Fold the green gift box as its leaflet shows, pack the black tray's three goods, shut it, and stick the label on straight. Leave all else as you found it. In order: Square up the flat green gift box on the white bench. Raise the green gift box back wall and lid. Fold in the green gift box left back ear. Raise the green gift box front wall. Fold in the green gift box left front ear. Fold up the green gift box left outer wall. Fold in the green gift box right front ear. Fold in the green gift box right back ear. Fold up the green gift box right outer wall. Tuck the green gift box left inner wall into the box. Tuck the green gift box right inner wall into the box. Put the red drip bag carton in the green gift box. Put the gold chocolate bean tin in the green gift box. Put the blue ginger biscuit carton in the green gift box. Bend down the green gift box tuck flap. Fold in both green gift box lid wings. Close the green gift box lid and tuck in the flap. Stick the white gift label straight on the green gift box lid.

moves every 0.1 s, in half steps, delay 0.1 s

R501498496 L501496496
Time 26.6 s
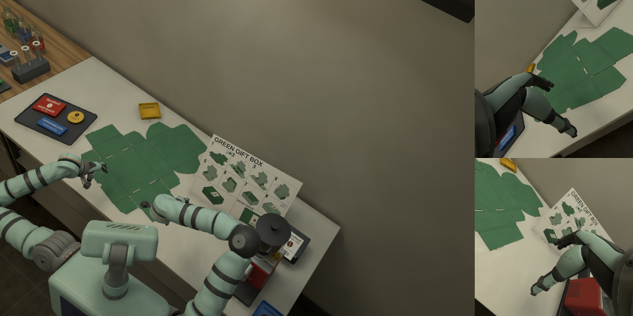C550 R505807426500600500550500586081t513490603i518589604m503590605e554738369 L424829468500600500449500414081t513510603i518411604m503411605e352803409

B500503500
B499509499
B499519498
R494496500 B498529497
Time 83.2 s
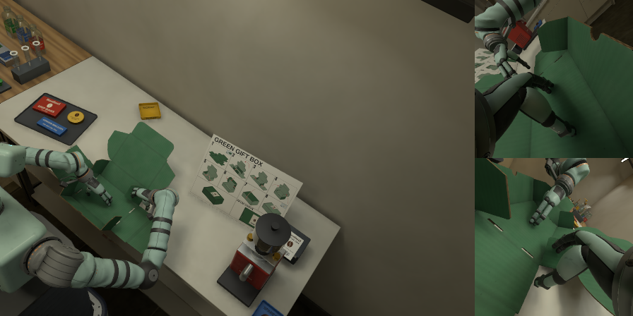C550 R467854464485598511422481559066t513500604i518579605m503578605e484826378 L425860464504600500406504535081t512509603i518411604m504418605e331828484

Lt500497500m500505502
R501496496 Lm500504502
R503482470 Lm500503502
R506476443 Lm499502502
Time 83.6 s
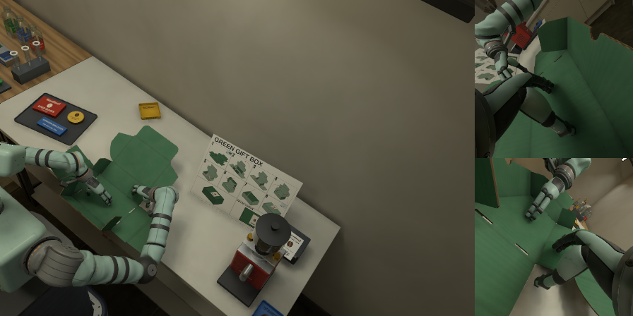C550 R467855465485598512422481559067t513500604i517579605m503580605e485827376 L424860464504600500406504535081t513508603i518411604m504417606e331828484

R525486428 Lm499500502
R542500423 Lm499499502
R533508416504500507500m500499500e502508417 Lm499498502
R514508410507500512500m500498500e488516407 Lm499497502
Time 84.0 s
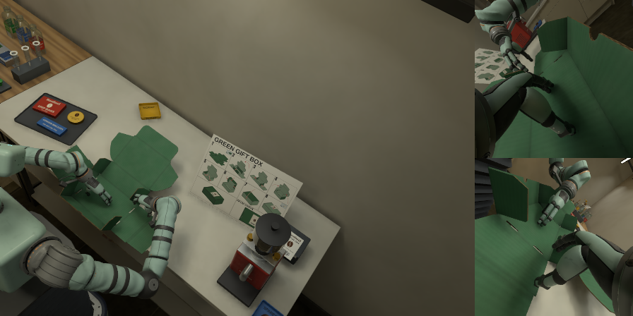C550 R473853449485598513422480559067t513500604i517579605m503580605e487827359 L424860464504600500406504535081t512508602i518411604m504416606e331828484

R495506405506500508500e483510401 Lt501498500m499496502
R482504407e482502405 Lm499495501
R485502439 Lm499494501
R494502477 Lm499493501
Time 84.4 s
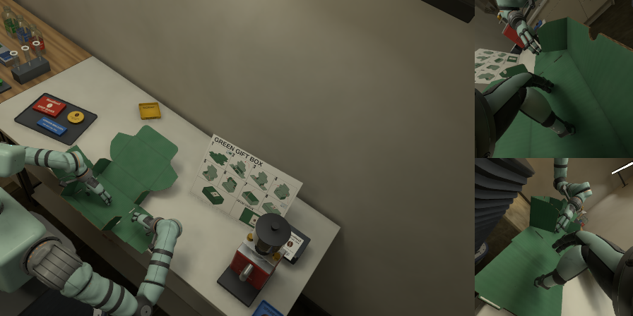C550 R471855429481597517423474559066t513500604i517579605m503579605e484828341 L424860464504600500406504535081t512507602i518411604m504416606e330829484

Lt502499501m499492501
Lm499491500
Lm499490500
Lm499489499
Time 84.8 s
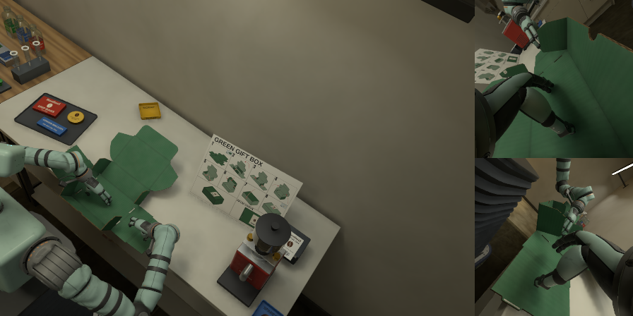C550 R471855428480597516423474559066t513500604i517579605m503579605e484828340 L424860464504600500406504535081t512507603i518411604m504415606e331828484

Lm499488499
R504498501 Lt502500500m498487498
hold
Lt502499500m499494499
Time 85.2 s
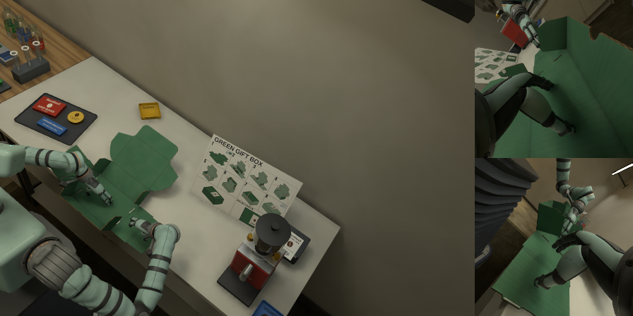C550 R471855428480597516423474559066t513500604i517579605m503579605e484828340 L424860464502600500406502535081t513508603i518411604m503405605e331828485

Lm499498500
Lt502498500
Lm500502501
Lm500504501
Lm500505501
Lm500507501
Lm501508502
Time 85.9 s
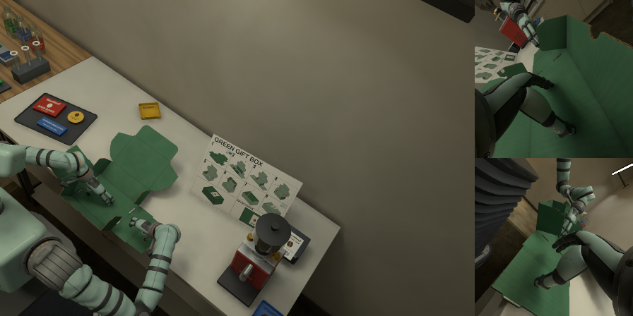C550 R471855428480597516423474559066t513500604i517579605m503579605e484828340 L424861464501600500406501535081t513508602i518410604m503403604e332828485

Lm501509502
Lm501510503
Lm501512503
Rt500501500i500498500 Li500501500m501513503
R487500480501500502500t500507500i500493500m500494500 Lm501514503
R472504446503502503500t500512500i500487500m500488500 Lm501515503
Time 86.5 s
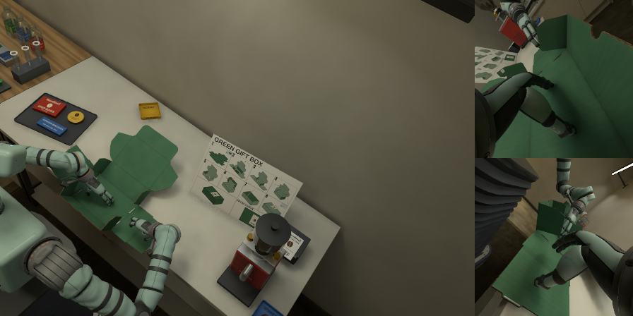C550 R471855427479596517423473559063t513502604i517576605m503578605e483828338 L425861464501600500406501535081t514509602i518411604m503404604e332828485

R463510429514508515500t500513500i500487500m500488500 Lm500516503
R462516430531518530500t500501500i500499500m500499500 Lm500517503
R468520438541524539500t500511499i500493499m500497499e370552418 Lm501518503
R472522448544528540500t500501500i500497500m500497500 Li500499500m501518503
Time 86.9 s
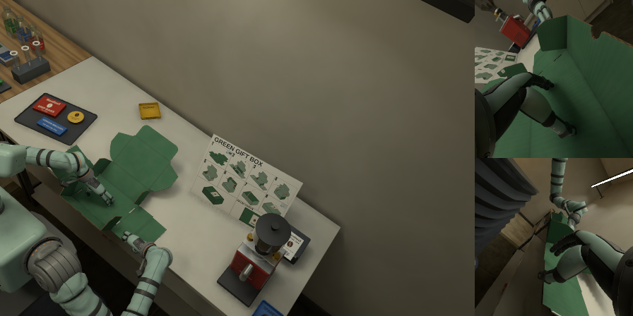C550 R463858412465585538438448559044t513511604i517567605m504569605e464835319 L425861464502600500406502535081t513509602i518411604m503407604e332828485

R473528459546530541500t500504500m500495500 Lt501497501m501518503
R474532467544532540500t500501500m500500501
R480546490542538533500t501516497i500491499m500496499 Lm501517503
R486566519539546524500t500501500i501500500m500498500 Lm502516503
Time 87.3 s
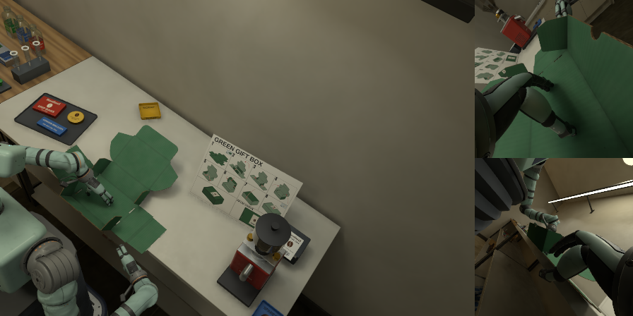C550 R458864406458558569468419549036t513515604i517563605m504566605e442841314 L425860464503600500406503535081t513509602i518410604m503411605e331828484

R492568541529546515500t500508499i500495499m500495499
R500556556518538509500t499493501i500504500m500500501 Lm502512502
R506536558509526505500i500503501 Lm502510502
R511512549i500504501 Lm502508502
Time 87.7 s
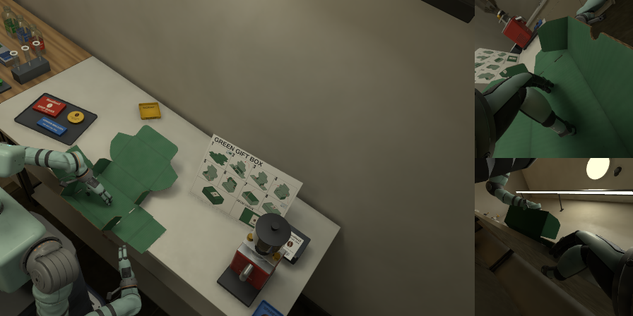C550 R458877418479537590492407536031t513519604i518561605m504563605e421851331 L424860464504600500406503535081t513508603i518410604m503416606e331828484

R512490531 Lm502507502
R509472511 Lm501506502
R504458501498500499500m500500499 Lm501505502
R502452499496500499500 Lm501504502
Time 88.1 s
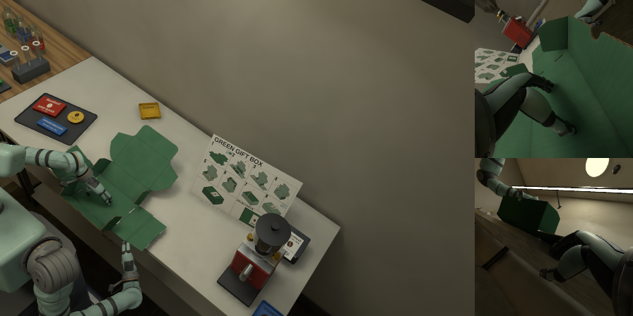C550 R460872421480538590492408537034t512516604i518563605m504562605e421851332 L424860464504600500406503535081t513508603i518410604m504415606e331828484

R500448500494496498500 Lm501503502
R494444505492492498500m500502500e515490471 Lm501502502
R488442511490490497500e526490470 Lm502501502
R482446518488486497500m500503500e535490475 Lm502500502
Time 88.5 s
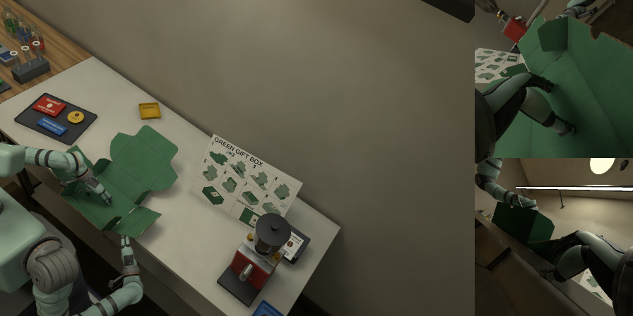C550 R458861422476544586488410543034t512516604i518563605m504562605e424849326 L424860464504600500406503535081t513508603i518410604m503415606e331828484

R480452525485484495500e544494484 Lm502499502
R478458533481482494500e554496495 Lm502498501
R479466537481482492500m500500501 Lt500499500
R479474537483482493500i500503500 Lm501497501
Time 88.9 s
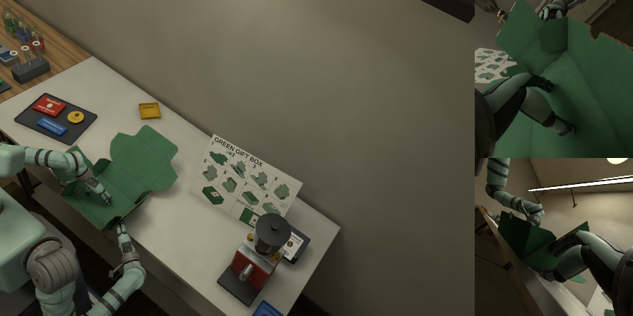C550 R453852428468557576478418552034t512516604i517561605m504565605e435848324 L424860464504600500406503535081t513507603i518410604m504414606e331828484

R483484530487486494500m500499500 Lm501496501
R487492521491490495500i500505500 Lm501495501
R498496508496496499500i501505501
R509500492505504504500i501506501 Lm501494500
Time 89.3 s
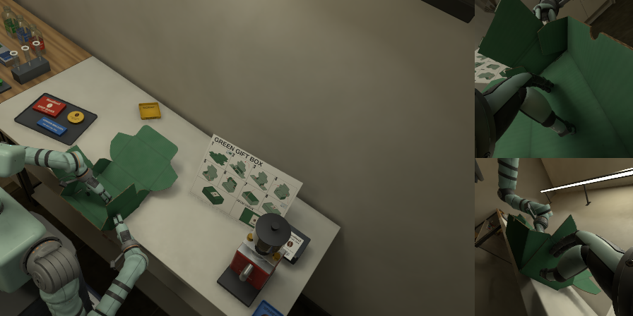C550 R450850432464563569471422556034t512516604i517561605m504564605e443847326 L424860464503600500406503535081t513507603i518410604m504414606e331828484

R519512472515514506500i501505501 Lm501493500
R526528455522522509500 Lm501492500
R530546455526524510500 Lm501492500
R532560462524526509500e438504505 Lm501491500
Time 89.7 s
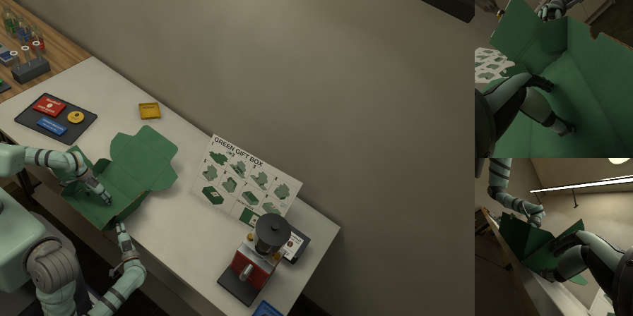C550 R455856425471549582483413546036t512516604i518566606m504564605e430848324 L424860464503600500406503535081t513507603i518410604m503414606e331828484

R516552461517520505500i500500499 Lm502491499
R489532453510510503500i499498499 Lm502490499
R477492458492496498500i499497500
R476450474474482490500e520472445 Lt501499500
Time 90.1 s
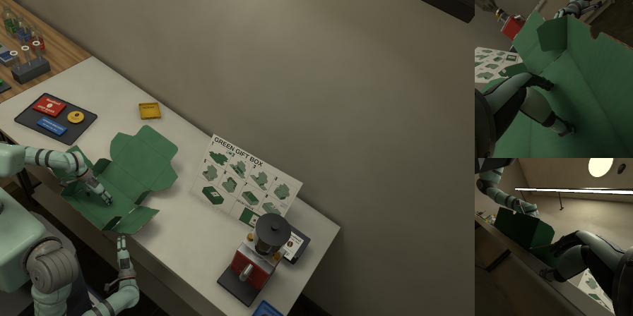C550 R455862416477544587488410542036t512516604i518565605m504564605e421846320 L424860464502600500406502535081t513507603i518410604m505407605e331828485

R480422490461470484500e576466441 Lm500497500
R482410503454464480500e634456448 Lm500499500
R488410526451460475500e687450486 Lm499502500
R497418551453458469500e720442546 Lm499503501
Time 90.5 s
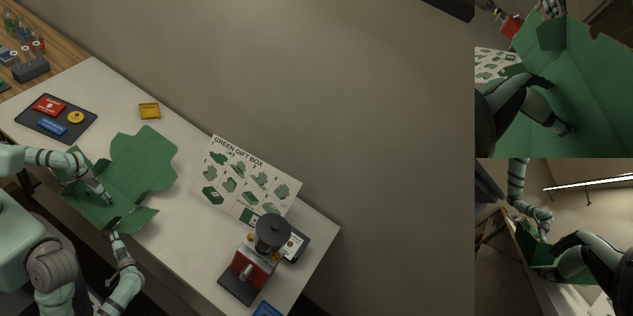C550 R450844415467574559461432563035t512516604i517563606m504564605e449837311 L424861464501600500406501535081t512507602i518410604m504404604e332828485

R508428571455458468500e723426605 Lt502499500m499504501
R513434583455460470500e702406651 Lm499505502
R526448595455466474500e653406674 Lm499506502
R543470609459474484500e595424680 Lt502498500m499506502
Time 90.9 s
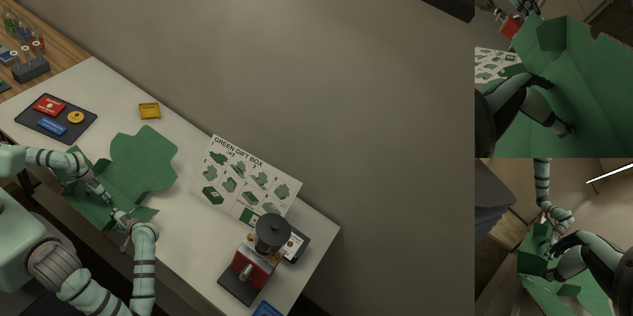C550 R453833428473593525433463564035t512516604i517563606m504564605e484823331 L424861464502600500406501535081t513508602i518410604m504405604e332828485

R552486615463480491500e549444673 Lm499507502
R552496615466482494500 Lm499508503
R550502613470484497500 Lt502498501m498509503
R550504613471486498500 Lm498510503
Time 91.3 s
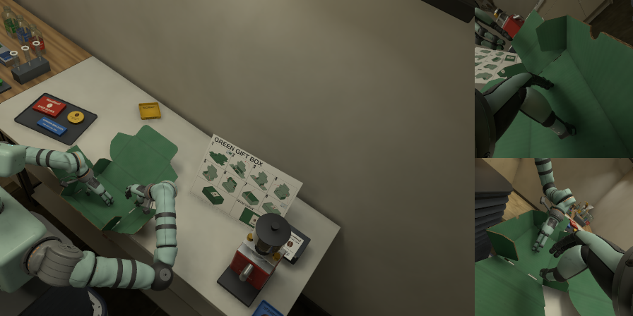C550 R464831452478597494421486560035t512516604i517563606m504564605e498809368 L424861464502600500407502536081t513509602i518410604m505405604e332828484

R543504600473488498500 Lt502497501m498511503
R533504580478490498500 Lm498511503
R518502551488492497500 Lm498512503
R504500522497496497500 Lm498513502
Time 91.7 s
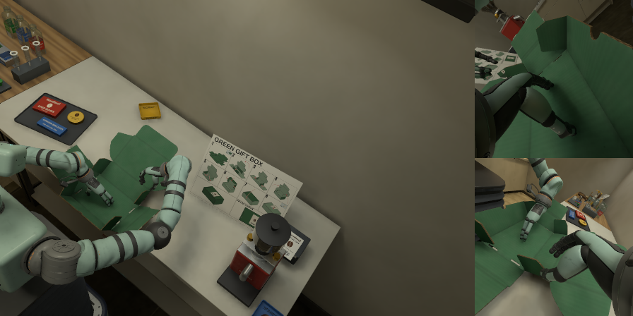C550 R474832471481595474416498555035t512516604i517563606m504564605e490797401 L424861464502600500407502536081t513509602i518410604m504406605e332828484

Lm498514502
Lm498515502
Lm498516502
Lm498516503
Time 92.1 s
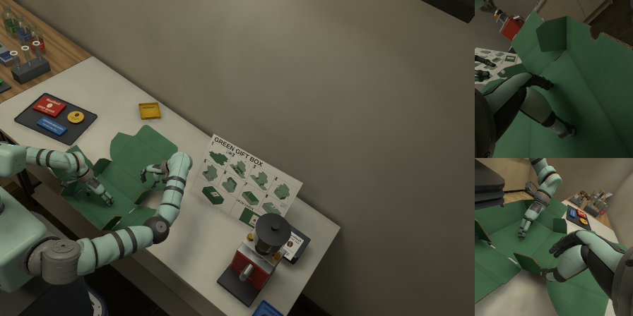C550 R474832472482595474416499554035t512516604i517563606m504564605e490797402 L425861464502600500407502536081t513509602i518410604m504407604e331828484

Lm498516503
R493498502
hold
hold
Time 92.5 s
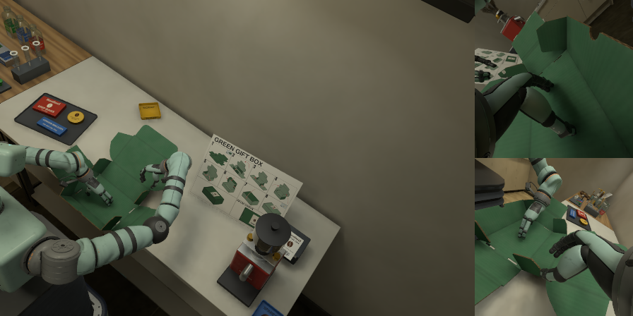C550 R473832472482595474416499554035t512516604i517563606m504564605e489797402 L424860464503600500407503536081t513508602i518410604m502413605e331828484

Lt502498500
hold
Lm500507502
Lm500506502
Lm501505503
Lm501504503
Lm501503503
Lm501502502
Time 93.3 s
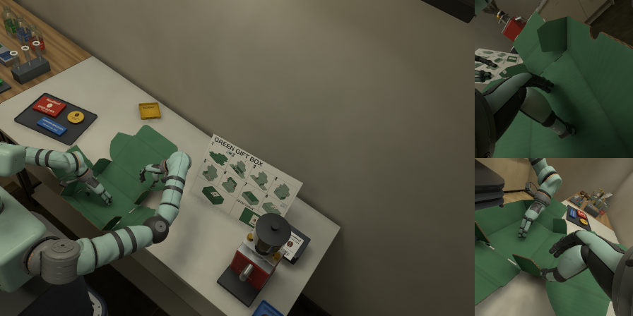C550 R473832472482595474416499554035t512516604i517563606m504564605e489797402 L424860464504600500407504535081t514508602i518410604m503415606e331828484

Lm501501502
Lm501500502
hold
Lm501499501
Lm501498501
Lm501497501
Ri500499500 Lm501497501
R499510496t500501500i500498500 Lm501496501
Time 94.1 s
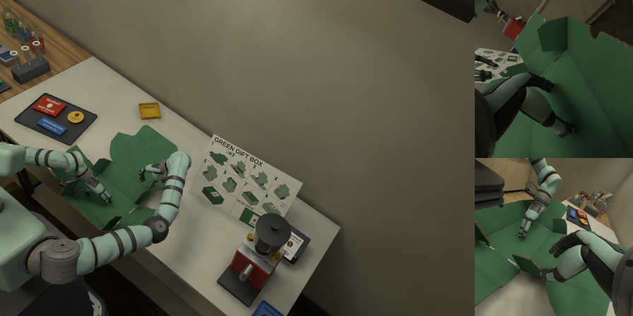C550 R473832472482595474416499554035t512516604i517563606m504564605e489797402 L424860465504600500406504535081t514507602i518410604m503414606e331828484

R495526490t501510498i500492498m500497499 Lm501495501
R492540485502498501500t500502500i500498500m500498500
R492550483t501508499i500494499m500497500 Lm501494500
R494546486t502518495i500488497m500493499
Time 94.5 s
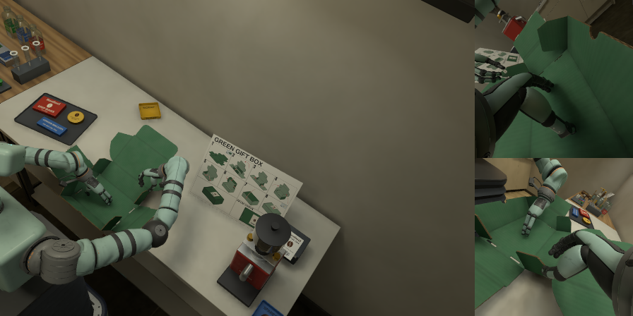C550 R471841469482595474416498554026t513521604i517558605m504561605e489802399 L424860465504600500406504535081t514507602i518410604m503413606e331828484

R495536488t500501500i500499500m500499500 Lm501493500
R496520493t499493501i500506501
Rt499488503m500502501 Lm501492500
R500500500 Lm501491500
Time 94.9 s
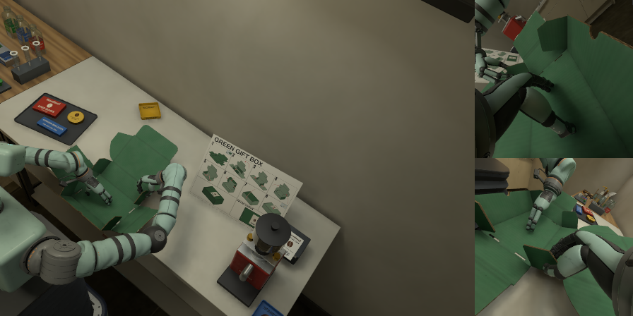C550 R470846468482595474416498554025t513522604i517558605m504560605e489806397 L424860465503600500406503535081t514507602i518410604m504413606e331828484

hold
R502498499
Lm500492499
hold
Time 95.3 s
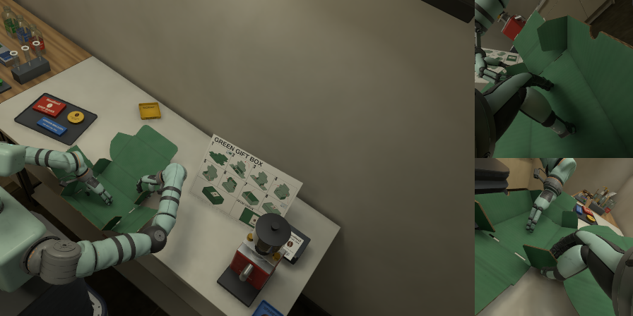C550 R470846468482595474416498554028t513519604i517560605m504560605e489806398 L424860465503600500406502535081t514507602i518410604m504407605e331828484

R505498497 Lm500497500
Lm500500501
R502498499 Lm500502501
Lm500503501
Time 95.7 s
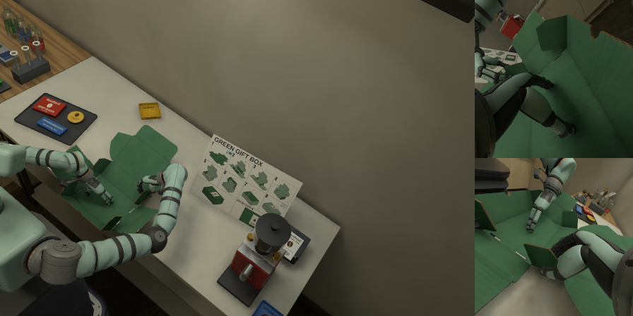C550 R471846467482595474416498554029t513519605i517560605m504560605e489805397 L424861464502600500406501535081t514508602i518410604m504404604e331828484

Lm500505501
Lm500506501
Lm499507502
Lm499508502
Lm499509502
Lm500510502
Lm500511503
Lm500512503
Lm500513503
Lm500514503
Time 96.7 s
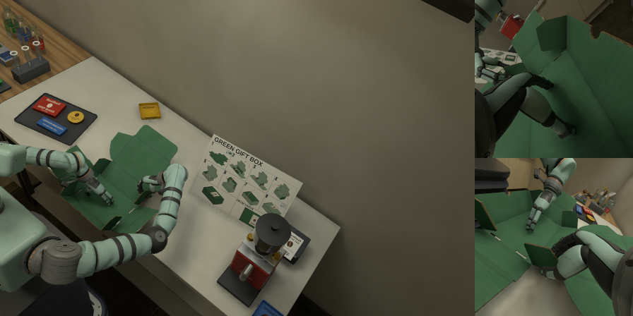C550 R471846467482595474416498554028t513519605i517560605m504560605e489805397 L425861464502600500406502535081t514509602i518410604m503405604e332828484

Rt500502500m500499500 Lm500515503
Rt500506500i500496500m500495500 Lm500516503
R499498498 Lm500517503
Rt500505500i500496500m500495500 Lm500518503
Rt500504500i500496500m500495500 Lt501497501m500519503
Rt500504500i500496500m500495500 Lm500519503
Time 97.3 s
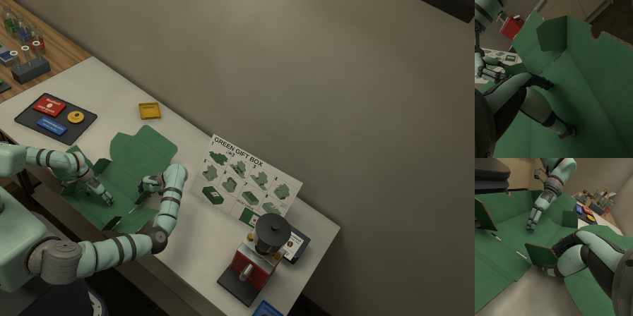C550 R471846467482595474416498554017t513525605i517555605m504554605e489805397 L425861464502600500407502535081t513510602i518410604m503407604e331828484

Rt500504500i500496500m500495500 Lt501496501m500520503
Rt500504500i500495500m500495500
Rt500504500i500495500m500495500
Rt500505500i500495500m500495500
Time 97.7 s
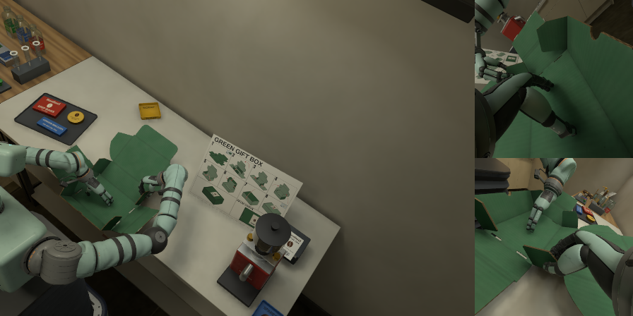C550 R471846467482595474416498554007t513530605i517550605m504548605e489805397 L425860464503600500407503535081t513509602i518410604m503411605e331828484

R497498503t500505500i500495500m500495500
Ri500495500m500499500 Lt501497500
Rt499500499i500495500
Rt500508497i500496498m500496498 Lm499510502
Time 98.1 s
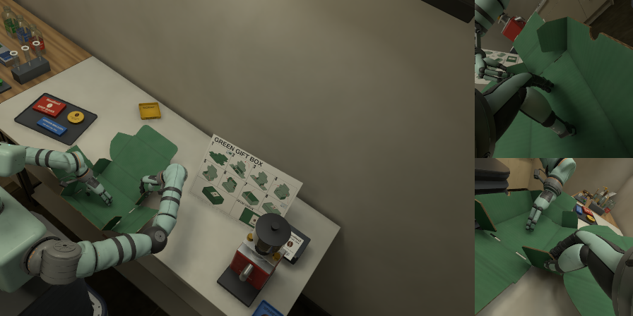C550 R471846467482595474416498554001t513532605i517545606m504546606e489805397 L424860464503600500407503536081t513508602i518410604m504416605e331828484

Rt502522490i499488493m500490495 Lt502498500
Rt504533482i499481489m501487493 Lm499505503
Rt505535479i499480488m501486492 Lm499504503
R495496494508500494500 Lm499502503
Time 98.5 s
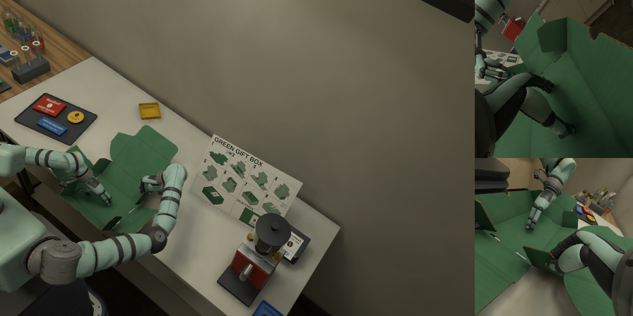C550 R471846467482595474415498553000t512534604i517543604m501545605e489806397 L424860464504600499407504536081t513508602i518410604m504417606e331828484

R489492486519500485500t506533480 Lm499501503
R479492473535502473500 Lm498500502
R470494460553504463500 Lt502499501m498498502
R464502452562504458500e505560383 Lm498497502
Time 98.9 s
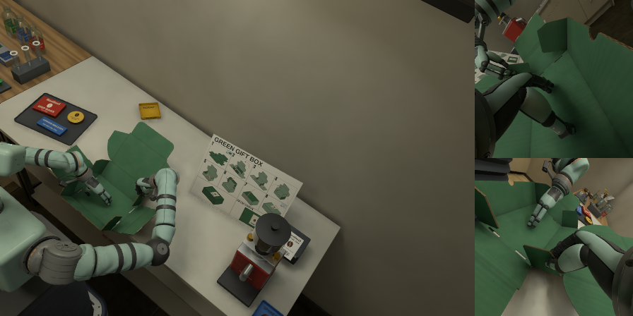C550 R467845463501600500416501555000t513535604i517544604m504544605e494811381 L424860464504600499407504536081t513507602i518410604m504417606e330829484

R460510451565502455500e483576382 Lm498496501
R462516458562502458500 Lm498494501
R468520466556502464500 Lm498493500
R478518475541502473500 Lm498492500
